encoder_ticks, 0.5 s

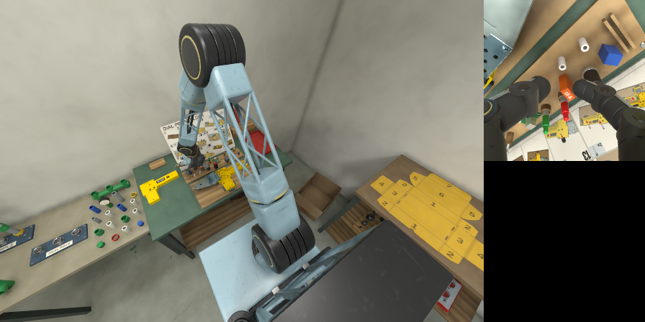R joints 0 38 13 120 -52 18 14, 667 84 68, 22 -7 -97, 70 71 10, 23, tips 0 -27 176, 30 125 157, 0 19 178, -30 120 161. Torso joints 539. Base. Camera 6 164 875, 55 -32 -77, -51 -86 0
2047,2476,2196,3410,1458,2254,2203,23,0,-27,176,30,125,157,0,19,178,-30,120,161,539,0,0,2048

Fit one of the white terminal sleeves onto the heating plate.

1988,2522,2123,3403,1417,2196,2258,20,0,-23,176,30,125,157,0,19,178,-30,125,157,539,0,0,2048
